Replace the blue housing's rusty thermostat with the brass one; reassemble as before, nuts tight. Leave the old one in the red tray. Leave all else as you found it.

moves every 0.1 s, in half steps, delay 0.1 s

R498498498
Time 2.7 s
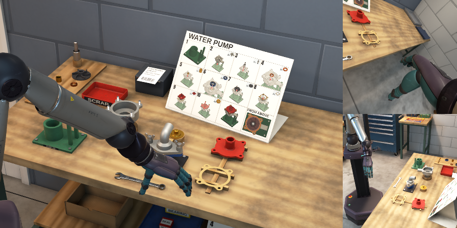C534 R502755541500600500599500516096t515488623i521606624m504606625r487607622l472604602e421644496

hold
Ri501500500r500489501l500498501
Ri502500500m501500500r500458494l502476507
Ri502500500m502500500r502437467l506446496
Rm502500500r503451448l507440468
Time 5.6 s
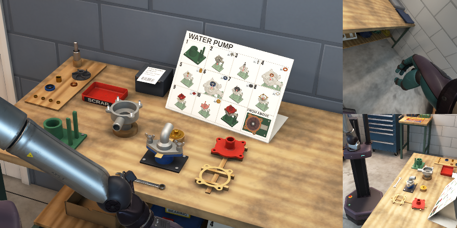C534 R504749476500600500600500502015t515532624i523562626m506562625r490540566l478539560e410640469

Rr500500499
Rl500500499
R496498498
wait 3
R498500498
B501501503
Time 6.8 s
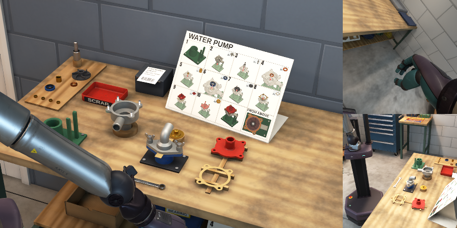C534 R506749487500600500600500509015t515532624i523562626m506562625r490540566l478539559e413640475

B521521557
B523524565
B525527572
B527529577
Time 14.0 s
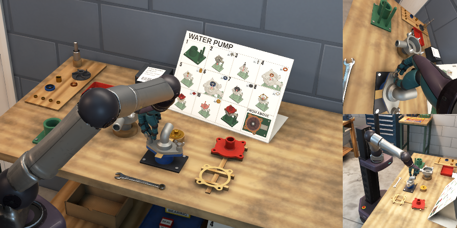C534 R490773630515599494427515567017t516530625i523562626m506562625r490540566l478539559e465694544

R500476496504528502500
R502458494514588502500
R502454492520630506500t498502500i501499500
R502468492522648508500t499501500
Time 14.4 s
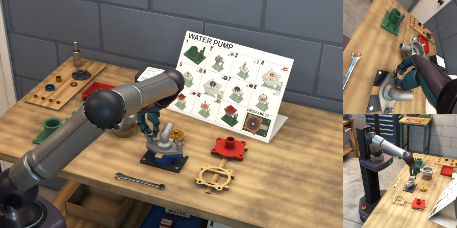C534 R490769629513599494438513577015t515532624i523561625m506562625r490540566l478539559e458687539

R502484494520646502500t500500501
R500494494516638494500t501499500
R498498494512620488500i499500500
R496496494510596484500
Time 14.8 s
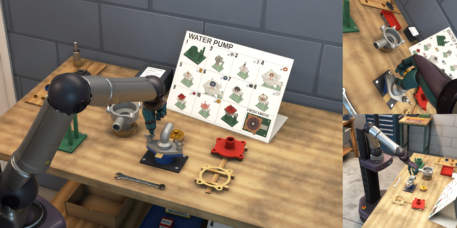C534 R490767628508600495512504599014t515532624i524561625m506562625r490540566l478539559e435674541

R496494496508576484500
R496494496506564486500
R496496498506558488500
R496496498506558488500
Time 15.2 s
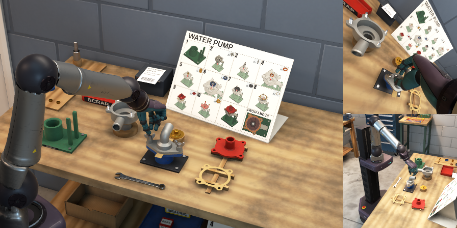C534 R490767628514599494554498584015t515532624i523561625m506562625r490540566l478539559e420670550

R496496498508558486500
R496496498508558486500
R496496498510560484500
R498496500510560484500
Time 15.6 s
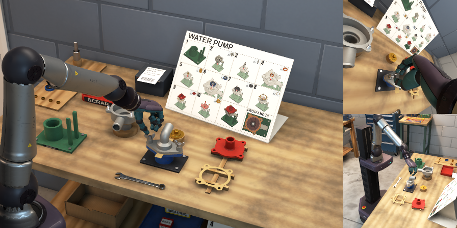C534 R490767628518598492577491563015t515532624i523561625m506562625r490540566l478539559e413670556

R498496500510564484500
R498498500516586482500
R496498498524614480500
R494498500532636478500
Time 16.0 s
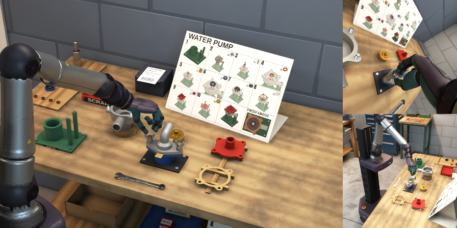C534 R489767628523597490594481527015t515532624i523561625m506562625r490540566l478539559e411672564

R494498500538648480500e517546618
R492500500538652486500
R494504500538648492500
R492524500528610496500
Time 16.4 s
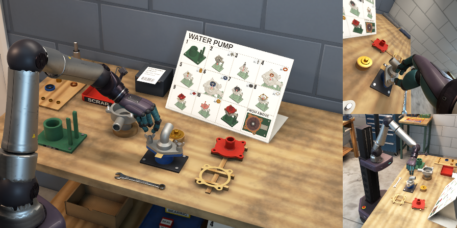C534 R489766628525596490581474447015t515532624i523561625m506562625r490540566l478539559e414679582

R494542498516560500500
R498544496496484502500
R502530494478420504500
R502514496466376508500
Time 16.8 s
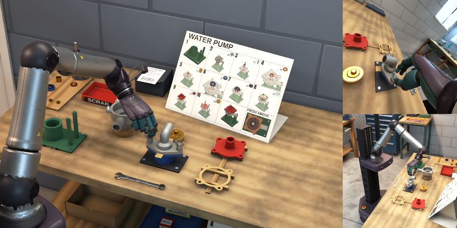C534 R489772628524597490563477426015t515532624i523561625m506562625r490540566l478539559e415682587

R502504496462356512500
R502502498462350516500t499501500
R502502496464350518500
R502500496472372518500
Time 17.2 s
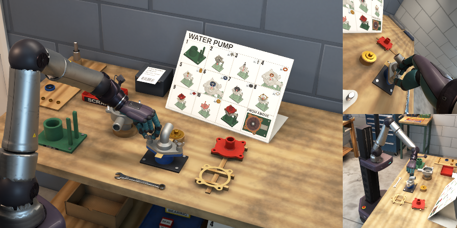C534 R489773628525596490597475496016t516531624i523562625m506561625r490540566l478539559e412674571

R502500496480400516500t498502500i501499500
R502498496488424514500
R504498498492436514500
R504496498494440514500
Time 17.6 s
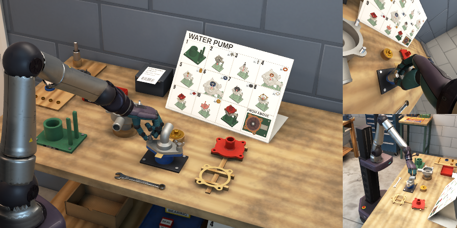C534 R489773628521597491585487551015t515532625i524563626m506562625r490540566l478539559e414671561

R506498498494442512500
R506496498494444512500i499498499
R506496498496446510500
R504496498496446510500i499498499e568510444
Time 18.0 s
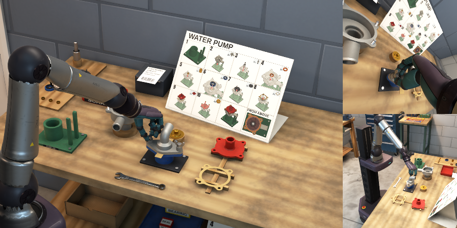C534 R490773628516598493565495576015t515532625i524562625m506562625r490540566l478539559e422671553

R504496498498446510500
R504496500496444510500t498500499e572518448
R504498500496430512500
R502496502496412514500
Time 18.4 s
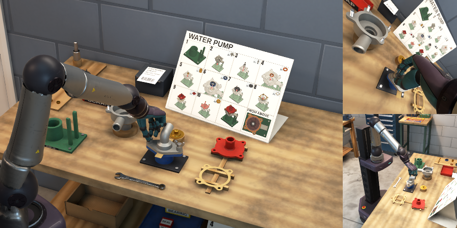C534 R490773628512599494540500592015t516531624i523562625m506562625r490540566l478539559e433673545

R502496502496394514500e638570433
R500494502490374508500i500500501
R498496504484358500500t500506499i500499500m500497499r500500499
R496498504478348496500t501512497i500496499m500495498r500500497l501500497
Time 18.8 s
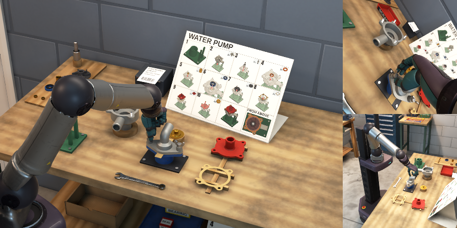C534 R490773629509599496482506598016t515530624i523562626m506562625r490540566l478539559e454685536

R494500504476352496500t501512497i499495498m500495498
R496500502480392498500t500509498r500500497
R496498500490446498500t499504499i500498499m500500501r500500497l501501498
R498478496502522500500t498501500i500499500m500501501l500500498
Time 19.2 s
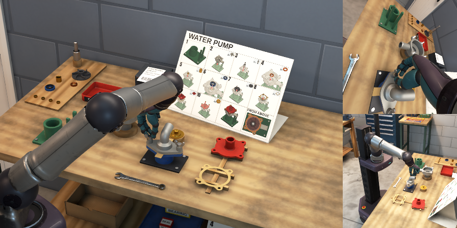C534 R490773630515599494422516561009t517535624i523561625m506557623r490540562l479539556e467696543

R502460494514586502500t498500500m500502501r500501498l500500498
R504456494520630506500t498500500i500499500l500501499
R504470492522648508500t500497501i500502501m500504501r500500506l500500505
R502486492520648504500l500499505
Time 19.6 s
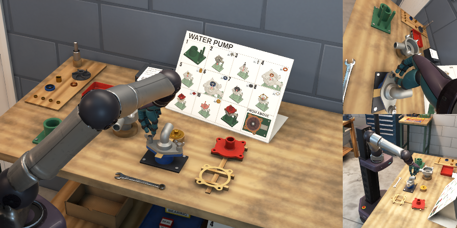C534 R490767629511599495455510589010t515535624i523560625m506559625r490541560l479540554e454685536

R500498492514640494500
R498500492510622488500t500499500
R496496494508596486500
R496494496508576484500
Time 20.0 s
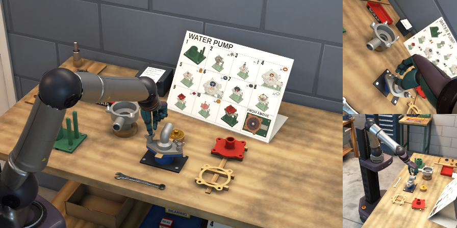C534 R490767628510599494529503596015t515532625i523562626m506562625r490540566l479539559e431673543

R496494496508564486500
R494496498506560486500
R494496498506558486500
R494496498508558486500e454496536
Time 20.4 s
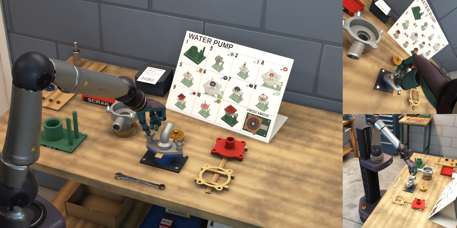C534 R490767628515599493562496579015t515532625i523562626m506562625r490540566l479539559e418670551

R496496498508560486500
R498496498510562484500
R498496498510562484500
R498498500512570482500
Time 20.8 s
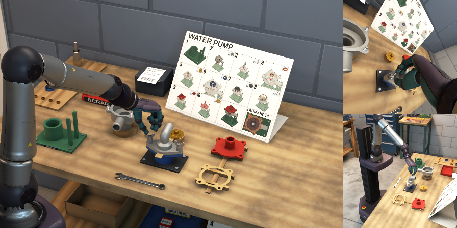C534 R489767628520598491583488554015t515532625i523562626m506562625r490540566l479539559e413670556

R498498500520594482500
R496498500528622480500
R496498500534642480500
R494498500536650482500
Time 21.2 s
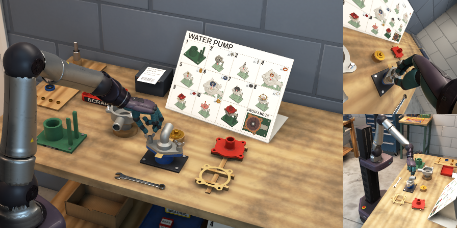C534 R489766628524597490597476503015t515532625i523562626m506562625r490540566l479539559e414673568

R492502500538652488500
R492502498536640492500
R492502498526598498500
R496502498
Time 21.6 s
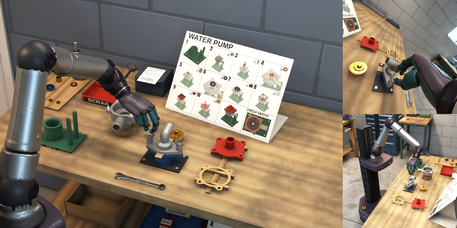C534 R489766628524597491565477428015t515532625i523562626m506562625r490540566l479539559e418681584

hold
hold
R500500498500502500500
hold
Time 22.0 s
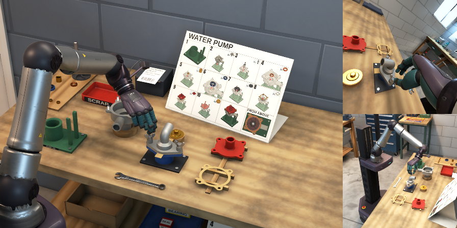C534 R488767628522597491554480418015t515532625i523562626m506562625r490540566l479539559e419682586

hold
R500520496
R502538496498492500500
R502542494488452502500
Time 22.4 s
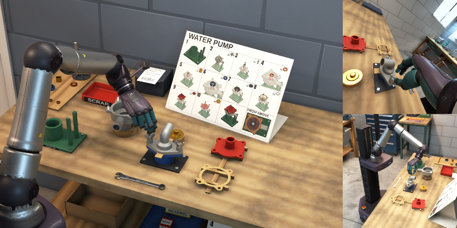C534 R488768628523597491554480418015t515532625i523562626m506562625r490540566l479539559e419683587

R504528494474406504500
R502512494466370508500
R502502494462354512500
R502500496462350516500
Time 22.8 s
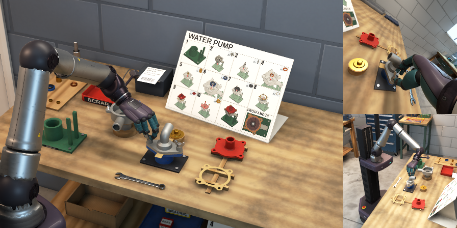C534 R489773628525596490586473457016t516531625i523562626m506562625r490540566l479539559e416677578

R502500496464352518500
R502498496472376516500t498502499i501499499
R502498496482402516500
R502498496488426514500t497502499
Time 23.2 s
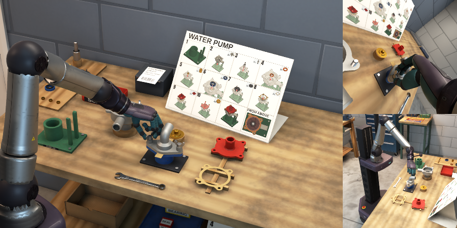C534 R489773628523597490593482533016t517531625i524562625m506562625r490540566l479539559e414671563

R504496496492436514500
R504496498494440514500
R506496498494442512500t497501500
R506496498496444510500i499498500
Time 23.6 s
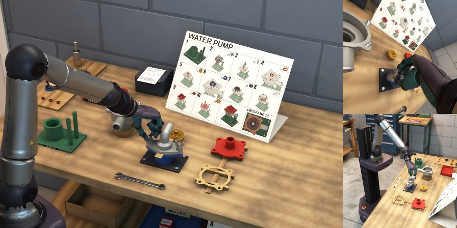C534 R490773628517598492575492565015t515532624i524563625m506562625r490540566l479539559e418670556

R506496498496444510500t498501500i499497500
R504496498496446510500e566510444
R504496498496446512500e570516446
R504496500498442512500
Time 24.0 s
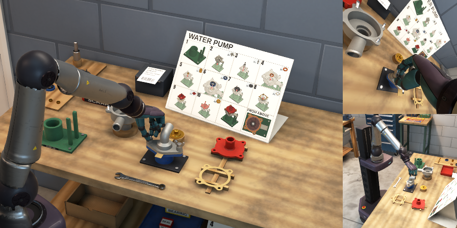C534 R490773628514599493553498585014t515532624i524561626m506562625r490540566l479539559e428672548

R502498502496426514500i500499499
R504496502496408514500
R502494502494390512500
R500494502490370506500t499501499
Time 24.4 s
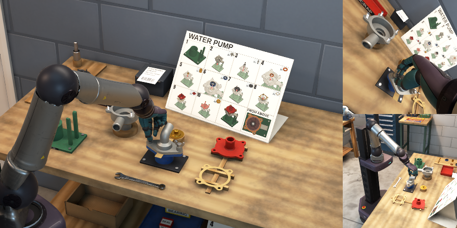C534 R490773628509599495514504599015t514532624i524561625m506562625r490540566l479539559e446679537

R498494504484356500500e632598497
R496496504478346496500
R494498502478358496500t500502500i500499500
R496500500482400498500
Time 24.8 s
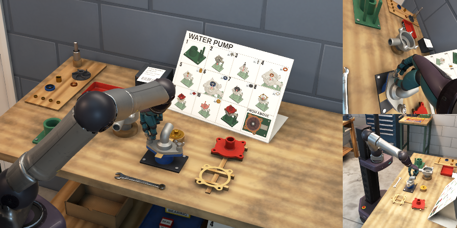C534 R490772629514599495441513579016t514531624i524562625m506562625r490540566l479539559e465694539

R498494498492460500500
R500474496504538502500i500499500
R502458494516598504500
R502458492520636508500
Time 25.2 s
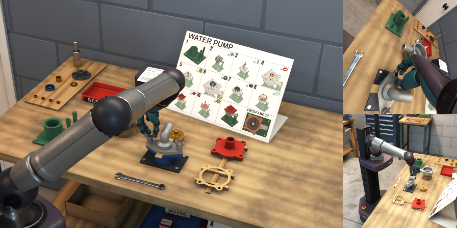C534 R490771629515599494428515568014t515532624i524562625m506562625r490540566l479539559e464693538

R502472492522648508500t500499500
R502488492518646500500i500501500
R500496492514638492500
R498498494510616486500
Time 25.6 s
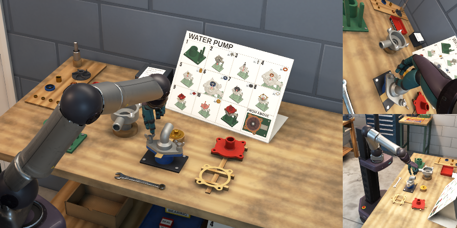C534 R491766628508600495498505600015t514532624i524561625m506562625r490540566l479539559e442677537

R496496496510592484500
R496494496508574484500
R496494496508564486500
R496494498506560486500
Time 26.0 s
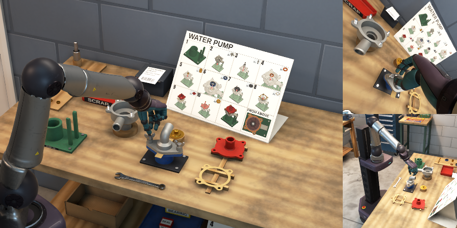C534 R490767628513599494549499587015t514532624i524562625m506562625r490540566l479539559e423670547

R494496498508560486500
R494496498508562486500
R496496498510562486500
R498496498510562484500
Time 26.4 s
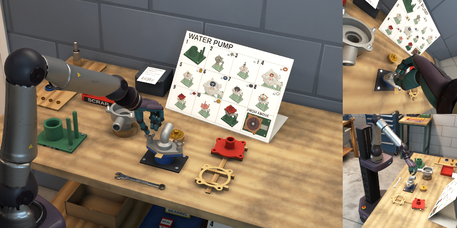C534 R490766627517598492575492566015t514532624i524562625m506562625r490540566l479539559e415670554

R498498498510562484500
R498498498514580482500
R496498500522608480500e512520572
R496498500530632478500
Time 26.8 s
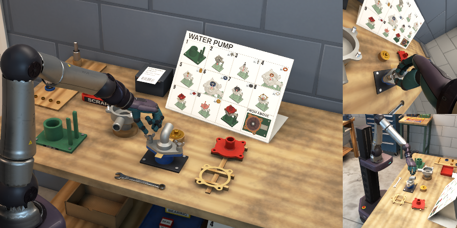C534 R489766627522597490593482532015t514532624i524562625m506562625r490540566l479539559e414671561

R494498502536646480500
R494500500538652484500
R492502500540654490500
R492516500532624494500
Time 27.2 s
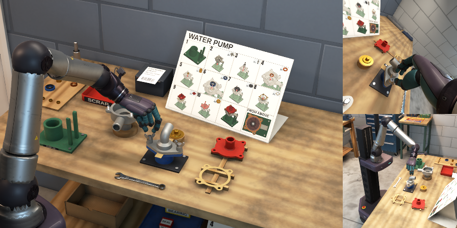C534 R489766628525596490584473453015t514532624i524562625m506562625r490540566l479539559e418678578

R494538498520578498500
R498544498500506502500
R502536494482438502500
R502518494470386506500
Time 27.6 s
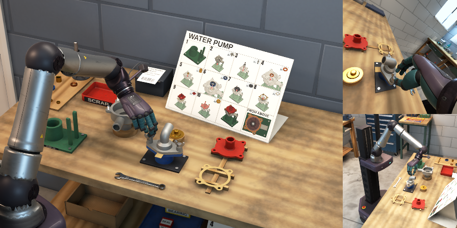C534 R489771628523597490560478423015t514532624i524562625m506562625r490540566l479539559e420682585

R502506494464360510500e478446406
R502502496462350516500
R504500496462346518500i500499500
R502500496468364518500t499502500
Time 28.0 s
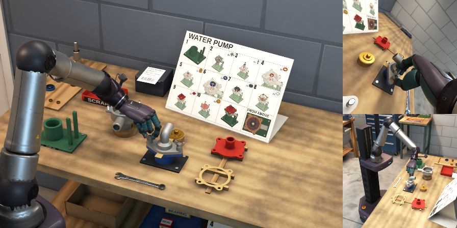C534 R490772628525596490596474489017t516530625i524562625m506562625r490540566l479539559e417674569

R502500496476390516500
R502498496484416514500t498502500
R502498496490432514500t497502499
R504496496492438514500
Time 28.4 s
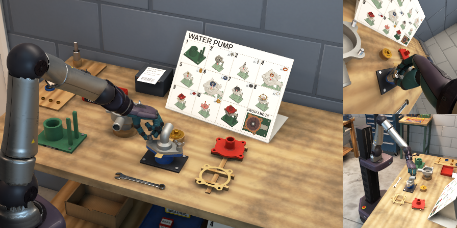C534 R489773628521597490586486549015t517532625i524562626m506562625r490540566l479539559e416671559

R504496498494440514500
R506496498496442512500i500498500
R506494500498444510500
R506496500498446510500i500497499
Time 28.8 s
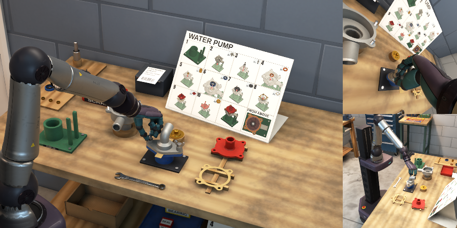C534 R490773628516598492566495575015t515532624i524563626m506562625r490540566l479539559e422671552

R504496500498446510500e570516444
R504496500498446512500t498501500
R504496500496434512500
R504496502496414514500
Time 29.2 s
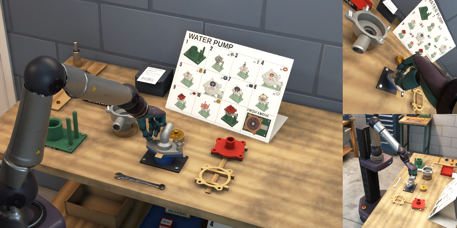C534 R490773628512599494542500591014t515532624i524561625m506562625r490540566l479539559e434674543

R504494502496394514500i499499500e648582419
R502492502492374510500
R498492502486360502500t499501500
R496494504480350496500
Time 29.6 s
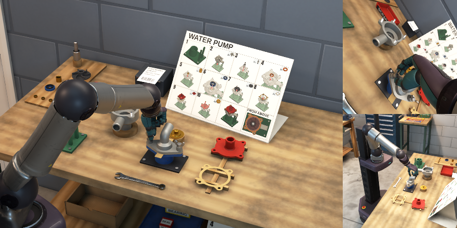C534 R490773629509599495484506599015t515532625i523562626m506562625r490540566l479539559e457687533

R496498504478350496500
R496500502482386498500
R498496500490438500500i500499499
R500478496502516500500
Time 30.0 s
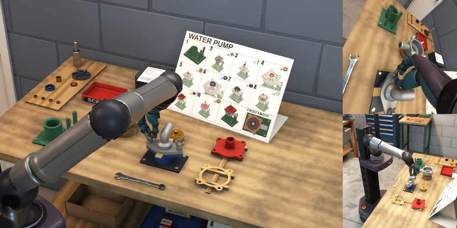C534 R490772629515599494422516561015t515531625i523562626m506562625r490540566l479539559e470699541

R502458494512582502500
R504454492520628506500i501499500
R504466492522648508500t501500499
R502484492520650502500t501500500i500501501
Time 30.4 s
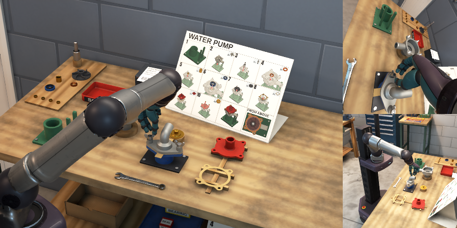C534 R490767629512599495453510588014t514533624i524561625m506562625r490540566l479539559e458688533

R500496494516644494500t501499500
R498498494512626488500
R496496496512600484500
R496494496510580484500
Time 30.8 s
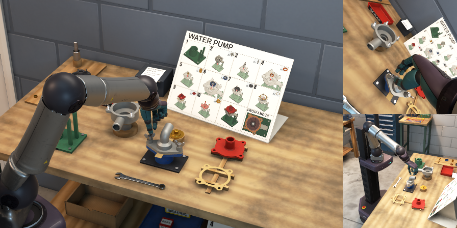C534 R490767628510599494528503596015t515532624i523562626m506562625r490540566l479539559e433673541

R496494496508566484500
R496494498506562486500
R496494498508560486500
R496494498508562486500
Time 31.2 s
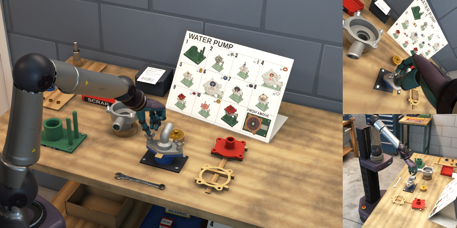C534 R490766628515599493562496578015t515532624i523562626m506562625r490540566l479539559e419670550

R496496498510562486500
R496496498510562484500
R498498500510562484500
R498498500514578482500
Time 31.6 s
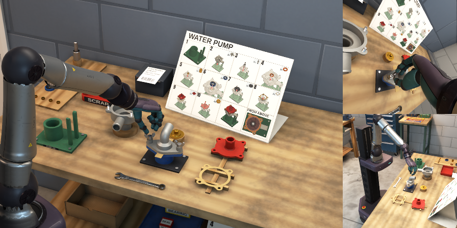C534 R489766627520598491584488553015t515532624i523562626m506562625r490540566l479539559e414670555

R496498500522606480500
R496498500530630478500
R494498500536644480500e529540610
R494500500538650484500
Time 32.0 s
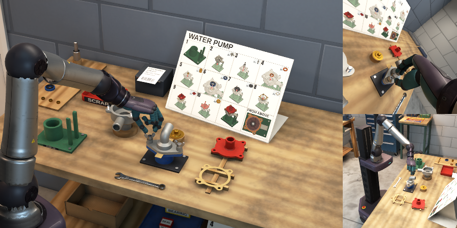C534 R489766628525596490597475496015t515532624i523562626m506562625r490540566l479539559e416674568

R492502498540654490500
R492502498532630494500
R492502500520584498500
hold
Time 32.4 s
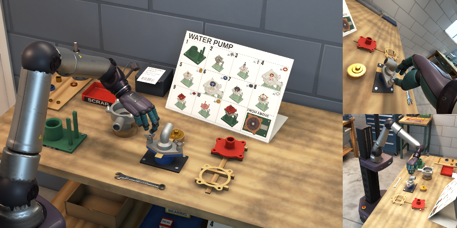C534 R489766628524597491562477425015t515532624i523562626m506562625r490540566l479539559e421681583

hold
R500500496
hold
hold
